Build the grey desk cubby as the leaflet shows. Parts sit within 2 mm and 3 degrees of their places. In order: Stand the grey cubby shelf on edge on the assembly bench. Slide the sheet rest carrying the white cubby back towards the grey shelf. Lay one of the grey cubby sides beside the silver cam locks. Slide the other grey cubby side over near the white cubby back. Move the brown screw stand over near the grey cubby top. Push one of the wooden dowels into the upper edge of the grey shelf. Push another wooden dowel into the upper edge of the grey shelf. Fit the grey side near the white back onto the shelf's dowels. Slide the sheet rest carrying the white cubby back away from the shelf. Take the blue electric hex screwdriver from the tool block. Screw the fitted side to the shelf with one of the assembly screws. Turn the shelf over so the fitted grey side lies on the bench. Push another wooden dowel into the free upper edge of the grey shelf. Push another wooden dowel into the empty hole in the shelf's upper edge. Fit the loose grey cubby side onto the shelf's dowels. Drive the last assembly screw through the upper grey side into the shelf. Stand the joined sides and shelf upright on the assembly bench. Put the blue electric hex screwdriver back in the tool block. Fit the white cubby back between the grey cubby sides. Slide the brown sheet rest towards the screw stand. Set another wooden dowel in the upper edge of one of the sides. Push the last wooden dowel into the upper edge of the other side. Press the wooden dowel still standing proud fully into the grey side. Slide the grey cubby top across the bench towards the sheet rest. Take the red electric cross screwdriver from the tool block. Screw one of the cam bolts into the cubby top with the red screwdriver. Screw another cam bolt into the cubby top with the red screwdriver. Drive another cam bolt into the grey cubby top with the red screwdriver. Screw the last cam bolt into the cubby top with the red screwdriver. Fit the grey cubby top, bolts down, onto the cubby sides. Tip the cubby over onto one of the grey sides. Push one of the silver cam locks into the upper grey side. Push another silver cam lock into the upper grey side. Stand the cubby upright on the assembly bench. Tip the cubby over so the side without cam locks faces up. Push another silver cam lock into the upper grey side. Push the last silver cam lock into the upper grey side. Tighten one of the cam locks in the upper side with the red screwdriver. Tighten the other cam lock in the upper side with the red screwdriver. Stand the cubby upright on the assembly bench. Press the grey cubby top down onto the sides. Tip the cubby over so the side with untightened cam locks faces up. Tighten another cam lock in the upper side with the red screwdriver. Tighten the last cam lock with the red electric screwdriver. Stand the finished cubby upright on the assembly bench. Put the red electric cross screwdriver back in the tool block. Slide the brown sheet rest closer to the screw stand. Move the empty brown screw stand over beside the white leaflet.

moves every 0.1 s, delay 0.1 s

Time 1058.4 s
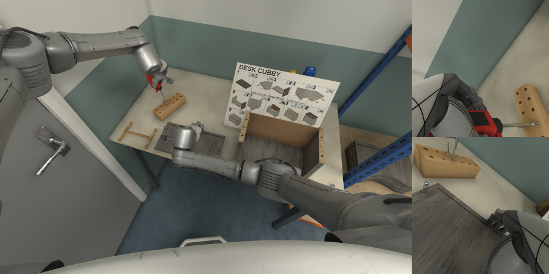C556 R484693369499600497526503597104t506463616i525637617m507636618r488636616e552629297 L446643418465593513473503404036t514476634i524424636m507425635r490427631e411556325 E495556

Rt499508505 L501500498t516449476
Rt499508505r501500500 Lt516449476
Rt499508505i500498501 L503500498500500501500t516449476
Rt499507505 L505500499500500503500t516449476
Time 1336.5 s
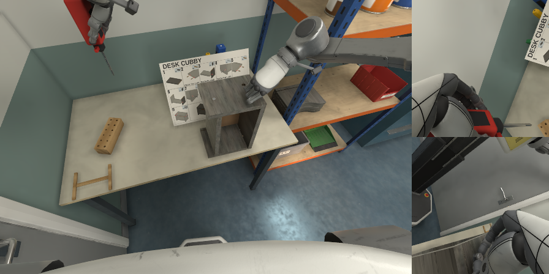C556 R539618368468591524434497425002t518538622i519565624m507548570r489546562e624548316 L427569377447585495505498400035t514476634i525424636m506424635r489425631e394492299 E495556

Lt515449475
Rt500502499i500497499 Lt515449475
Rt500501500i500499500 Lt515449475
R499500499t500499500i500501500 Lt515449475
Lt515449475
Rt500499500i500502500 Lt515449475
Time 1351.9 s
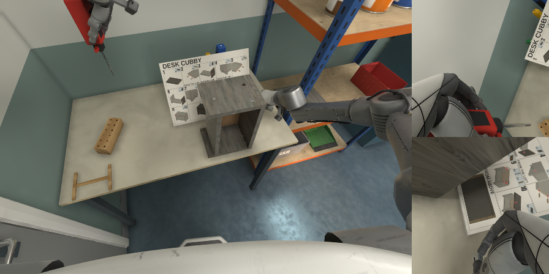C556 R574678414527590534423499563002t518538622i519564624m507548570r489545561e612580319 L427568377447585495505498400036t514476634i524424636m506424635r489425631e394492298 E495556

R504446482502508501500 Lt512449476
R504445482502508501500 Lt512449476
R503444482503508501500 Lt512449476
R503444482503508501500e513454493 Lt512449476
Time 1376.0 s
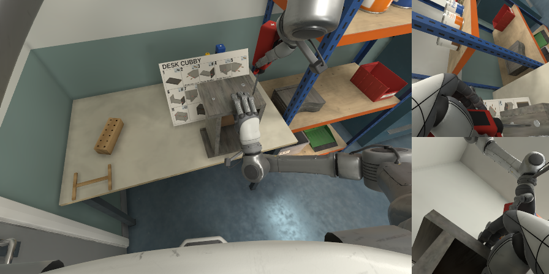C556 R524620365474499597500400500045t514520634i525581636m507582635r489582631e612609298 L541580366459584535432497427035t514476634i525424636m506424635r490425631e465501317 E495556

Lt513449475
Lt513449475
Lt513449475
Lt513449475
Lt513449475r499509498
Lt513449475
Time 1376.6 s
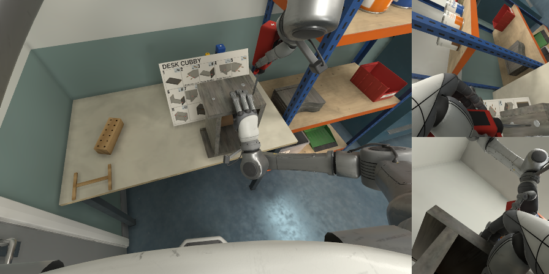C556 R524621367474500597500400500045t514520634i525581636m507582635r489582631e611609299 L541580366459584535432497427035t514476634i524424636m506424635r489425631e465501317 E495556

R499499498 Lt513449475
Lt513449475
Lt513449475
Lt513449475
Lt513449475
Rt500503500i500497500m500498500r500497500 Lt513449475
Rt501505500i500495500m500495500r500495500 Lt513449475
Rt501505500i500495500m500495500r500495500 Lt513449475
Rt501505500i500495500m500495500r500495500 Lt513449475
Rt501504500i500495500m500495500r500495500 Lt513449475
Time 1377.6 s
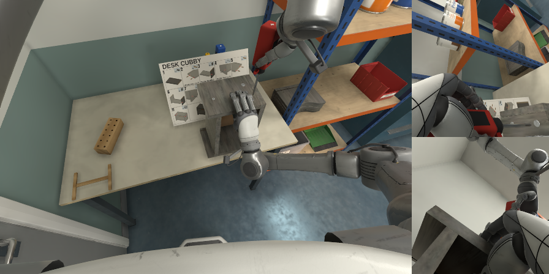C556 R524621367474500597500400500037t514524634i525577636m507578635r489578631e612609299 L541580366459584535432497427035t514476634i524424636m506424635r489425631e465501317 E495556

Rt501504500i500495500m500495500r500495500 Lt513449475
Rt501504500i500495500m500495500r500495500 Lt513449475
Rt501504500i500495500m500495500r500495500 Lt513449475
Rt501504500i500494500m500495500r500495500 Lt513449475
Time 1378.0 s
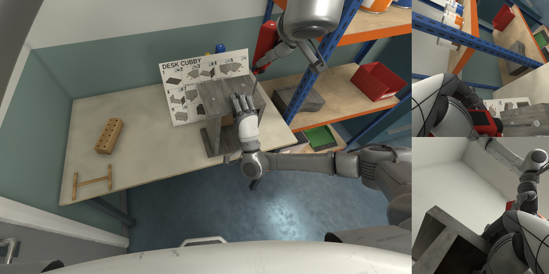C556 R524621367474500597500400500026t515529634i525571636m507572635r489572631e612609299 L541580366459584535432497427035t514476634i524424636m506424635r489425631e465501317 E495556

Rt500499500i500494500m500495500r500495500 Lt513449475
Rt500499500i500494500m500495500r500495500 Lt513449475
Ri500494500m500495500r500495500 Lt513449475
Ri500494500m500495500r500495500 Lt513449475
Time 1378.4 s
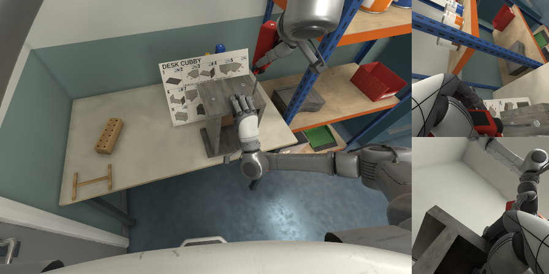C556 R524621367474500597500400500019t515529634i525564636m506565635r489565631e611609299 L541580366459584535432497427035t514476634i524424636m506424635r489425631e465501317 E495556

Ri500494500m500495500r500495500 Lt513449475
Ri500499499m500495500r500494500 Lt513449475
Rt501507499i499495498m500499499r500498499 Lt513449475
Rt503531489i496483492m499493495r500495498 Lt513449475
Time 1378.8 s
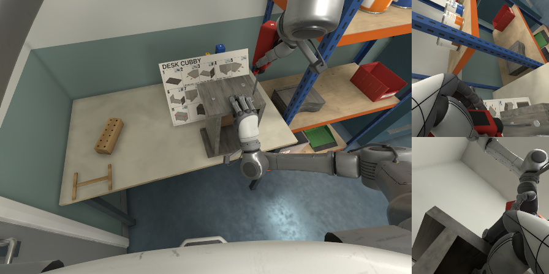C556 R524620367474500597500400500016t515528635i526560636m507561636r489560632e612609299 L541580366459584535432497427035t514476634i524424636m506424635r489425631e465501318 E495556

Rt507550475i494472486m499487492r500491496 Lt513449475
Rt509557464i493465479m499482490r500490496 Lt513449475
Rt509556465 Lt513449475
Rt509556464i492465479m499482490r500489495 Lt513449475
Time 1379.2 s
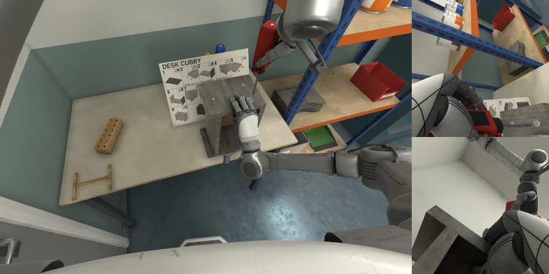C556 R524621367474500597500400500011t516532634i525559636m506560635r488560632e612609299 L541580366459584535432497427035t514476634i524424636m506424635r489425631e465501317 E495556

Rt509556464 Lt513449475
Rt509556464 Lt513449475
Rt509556464 L499500499t514444470i497533488m499516494r500510497
Rt509556464m496482491 L498508500502500500500t514443468i497534487m499517494
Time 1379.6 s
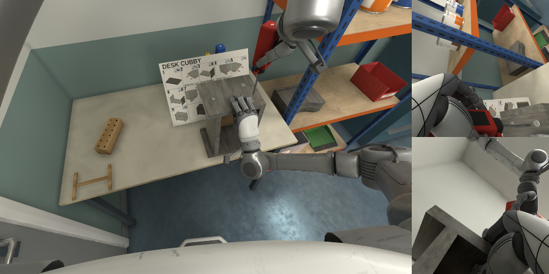C556 R524621367474500597500400500011t516532634i526559636m509560635r488560632e611609299 L541580366459584535432497427035t514476634i524424636m506424635r489425631e464501317 E495556

Rt509556464 L498514500503500499500t514443468
Rt509556464r501489495 L498511500t514443468
Rt509556464m495482490 L499504499t514443468
Rt509556464 L499500498
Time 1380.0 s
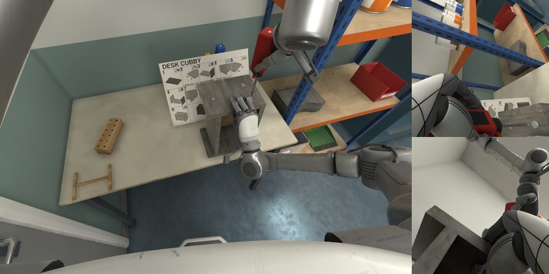C556 R524620367474500597500400500011t516532634i526559636m510559635r488560632e611609299 L540584367460584537432500426035t514475633i520423636m505424635r488426631e465503318 E495556

Rt509556464
Rt509556464
Rt509556464
Rt509556464 L499498498499500500500
Rt509556464 L499499498498500500500
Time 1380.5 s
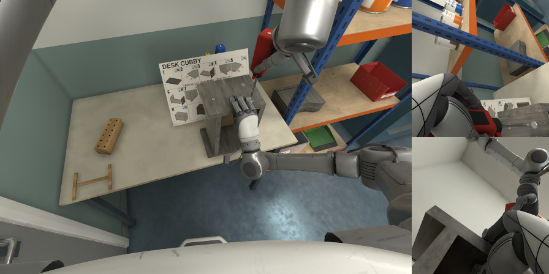C556 R524620367474500597500400500011t516532634i526559636m509560635r489560632e611609299 L540585367460584537432500427035t514475633i520423636m504424635r488426631e465503318 E495556

Rt509556464 L499499498497500500500
Rt509556464 L499499498
Rt509556464 L499499498
Rt509556464
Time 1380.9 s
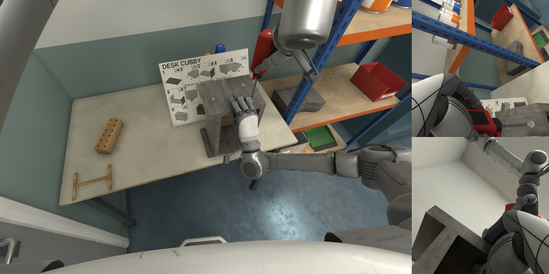C556 R524620367474500597500400500011t516532634i526559636m509560635r489560632e611609299 L541585366460585534432497427035t514475633i520423636m504424635r488426631e465504319 E495556

Rt509556464
Rt509556464
Rt509556464m496481489
Rt509556464 Lt511444468m501517493
Rt509556464
Rt509556465i492466480 L499499499
Rt509556465 L499500498
Rt509556465 L499500498t511444468r500509498
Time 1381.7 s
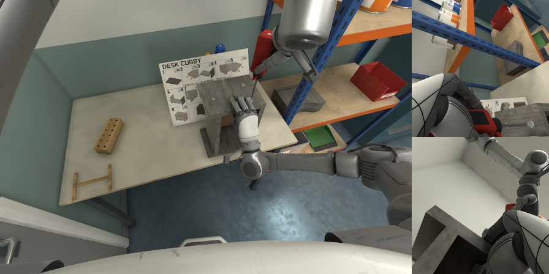C556 R524620367474500597500400500011t516532634i525559636m508560635r489560632e611609299 L541585366460585534432497427035t514475633i520423636m505424635r488426631e465504319 E495556

Rt509556464 L499500498t511444468
Rt509556464 L499500499t510444468
Rt509556464 L499500498t510444469
Rt509556464 L499500498t510444469i502535486
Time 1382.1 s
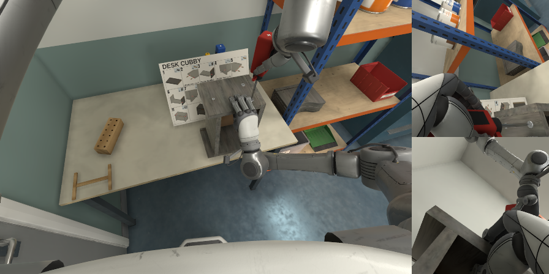C556 R524621367474500597500400500011t516532634i525559636m508560635r489560632e611609299 L541586366460585534432497427035t514475633i520423636m504424635r488426631e465504319 E495556

Rt509556464 L498500498t510444469
Rt509556465 Lt510444469
Rt509556465 L499500499t509444469
Rt509556465 Lt509444469i504536486
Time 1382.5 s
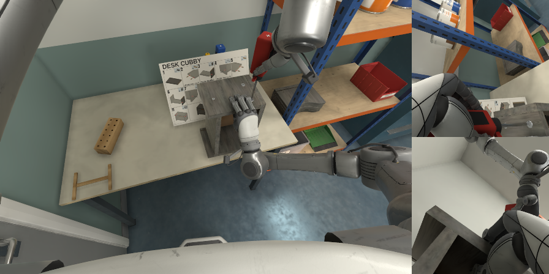C556 R524621367474500597500400500011t516532634i525559636m508560635r489560632e612609299 L541586366460585534432497427035t514475633i518423636m504424635r488426631e465505319 E495556

Rt509556465 Lt509444469
Rt509556465r500488494 L498500498500500500500t509444469
Rt509556465 Lt509444469
Rt509556465 Lt508444469
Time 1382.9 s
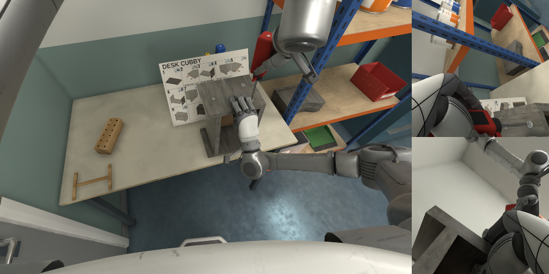C556 R524621367474500597500400500011t516532634i525559636m508560635r488560631e611609299 L541586366460585534432497427035t514475633i519423636m504424635r488426631e466505319 E495556

Rt509556465 Lt508444469
Rt509556465 L499500499499500501500t508444469
Rt509556465 Lt508444469
Rt509556465 Lt507444469
Rt509556465 L498501498t507444469
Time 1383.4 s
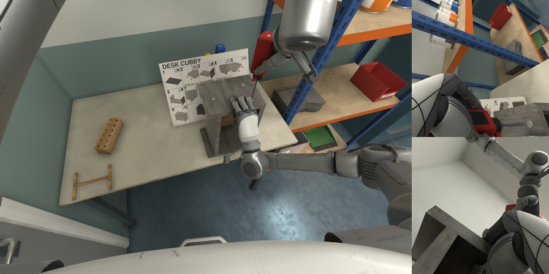C556 R524620367474500597500400500011t516532634i525559636m508559635r488560631e612609299 L541586366459585533432496427035t514475633i519423636m504424635r488426631e466505319 E495556

Rt509556465 Lt507444469
Rt509556465 L498501498t507444470
Rt509556465 L498502498t507444470
Rt509556465 Lt506444470
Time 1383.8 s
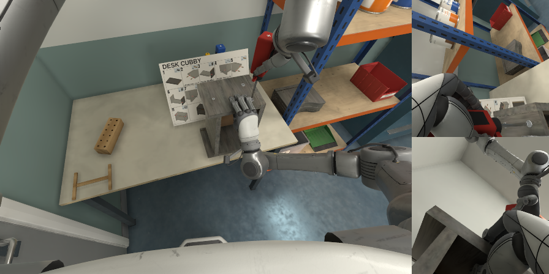C556 R524620367474500597500400500011t516532634i525559636m508559635r488560631e612609299 L541586366459585533432496427035t514475633i519423636m504424635r488426631e466505319 E495556

Rt509556465 L498502498t506444470
Rt509556465 L498503499t506444470
Rt509556465r501488494 Lt506444470
Rt509556465 Lt506444470
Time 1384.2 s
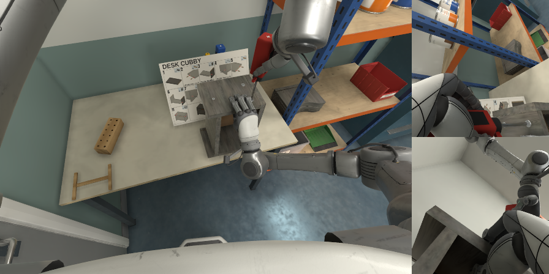C556 R524620367474500597500400500011t516532634i525559636m508559635r488560631e612609299 L541587366459585533432496427035t514475633i519423636m504424635r488426631e466505319 E495556

Rt509556465 Lt506444470
Rt509556465 Lt505444470
Rt509556465r500489495 Lt505444470
Rt508556465 Lt505444470
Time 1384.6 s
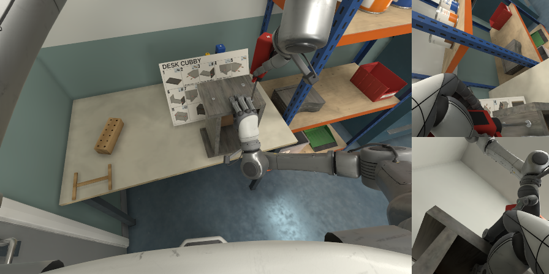C556 R524620367474500597500400500011t516532634i525559636m508559635r489560631e612609299 L541587366459585533432496426035t514475633i519423636m504424635r488426631e466505319 E495556

Rt508556465 Lt505444470
Rt508556465r501488494 Lt505444470
Rt508556465 Lt504444470
Rt508556465 Lt504444470
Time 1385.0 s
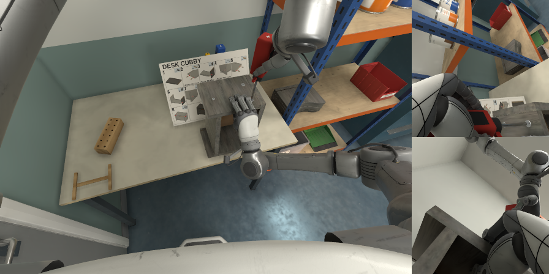C556 R524620367474500597500400500011t516532634i525559636m508559635r489560631e612609299 L541587366459585533432496426035t514475633i519423636m504424635r488426631e466505319 E495556

Rt508556465r500489495 Lt504444470
Rt508556465 Lt504444470
Rt508556464 Lt504444470
Rt508556464 Lt504444470
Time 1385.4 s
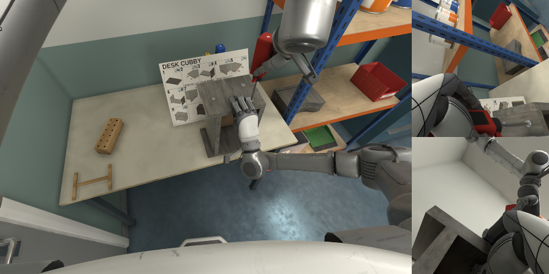C556 R524620367474500597500400500011t516532634i525559636m508559635r489560631e612609299 L541587366459585533432496426035t514475633i519423636m504424635r488426631e466505319 E495556

Rt508556464 Lt503444470
Rt508556464 Lt503444470
Rt508556464 Lt503445470i502537485
Rt508556464 Lt503445470
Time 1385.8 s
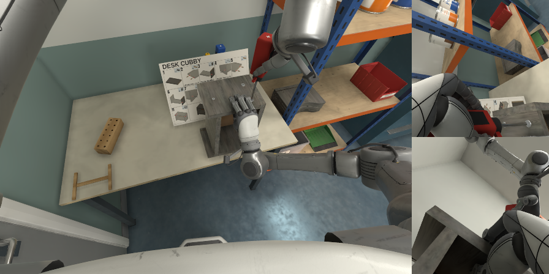C556 R524620367474500597500400500011t516532634i525559636m508559635r489560631e612609299 L541587366459585533433496426035t514475633i519423636m504424635r488426631e466505319 E495556

Rt508556464 L499503498t503445470i500536486
Rt508556464 L498507497t503444470i496532488
Rt508556465 L498508496t503444470i495531489
Rt508556464 L498509497t503444470
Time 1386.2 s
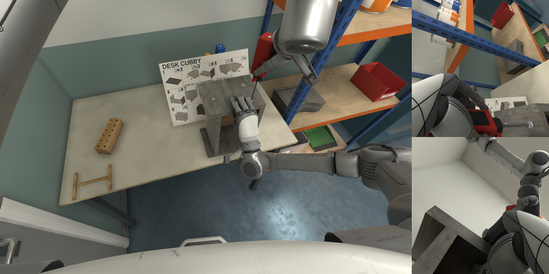C556 R524621367474500597500400500011t516532634i525559636m508559635r489560631e612609299 L541587367459585534433497426035t514476633i528424636m506425634r489425631e467505319 E495556

Rt508556464i492467480 L497510498t508444470i493535485m500516494r500508498
Rt508556464 L497510498t508444470
Rt508556465 Lt508444470
Rt508556465 L497511498t508444471
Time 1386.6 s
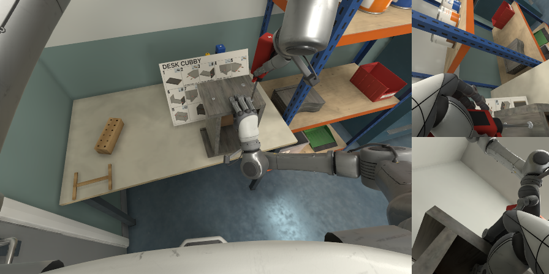C556 R524621367474500597500400500011t516532634i526559636m508559635r489560631e611609299 L541587367459584534433498425035t514476633i530425636m506425634r489426631e467505320 E495556

Rt508556465i492467481 Lt508444471
Rt508556465 L497510498t508444471i492534486
Rt508556465 Lt508444471
Rt508556464 Lt508444470i495535485
